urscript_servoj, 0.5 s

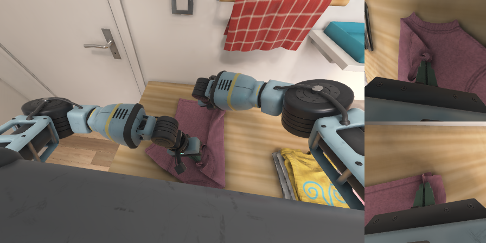R joints 108 2 -115 60 63 -77 -110, 645 -102 27, 40 -42 -81, -10 -90 41, 2. L joints 90 30 -95 119 63 -55 92, 354 -22 31, 0 -51 -86, 0 86 -51, 2. Torso joints 434. Base. Head 8 55. Camera 170 9 534, 57 8 -82, 14 -99 0
servoj([1.8805, 0.0304, -2.0142, 1.0442, 1.0980, -1.3503, -1.9224]) # right
rq_move(250) # right
servoj([1.5718, 0.5167, -1.6589, 2.0771, 1.0982, -0.9612, 1.5982]) # left
rq_move(250) # left
set_torso([0.434])
set_base([0.000, 0.000, 0.0000])
set_head([0.1389, 0.9591])

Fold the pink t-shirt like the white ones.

servoj([1.8044, -0.1796, -2.1157, 0.7604, 1.0422, -1.5098, -1.9800]) # right
rq_move(251) # right
servoj([1.4524, 0.6625, -1.6260, 2.0860, 1.1333, -0.6564, 1.4035]) # left
rq_move(255) # left
set_base([0.000, 0.000, -0.0001])
